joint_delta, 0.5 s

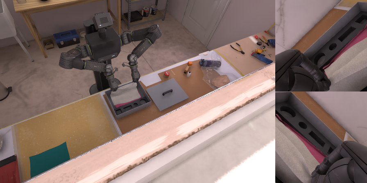R joints 130 32 -127 130 66 -60 105, 455 -82 105, 0 3 -100, 100 0 0, 0, tips 13 32 105, 18 40 105, 3 39 105, -10 38 102, -23 39 92. L joints 131 36 -124 128 71 -58 92, 462 87 131, 0 -3 -100, -100 10 0, 0, tips 13 -37 104, 18 -40 105, 6 -44 107, -11 -38 103, -23 -39 92. Torso joints 647. Base. Camera 1190 -386 1248, -46 33 -83, 50 86 7

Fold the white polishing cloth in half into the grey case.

R493500497495493503499500t504533483i496483491m502491495r500500500l500500500 L491496498492492504500500t504473485i497516493m498513493r500499500l500499500 B500500500
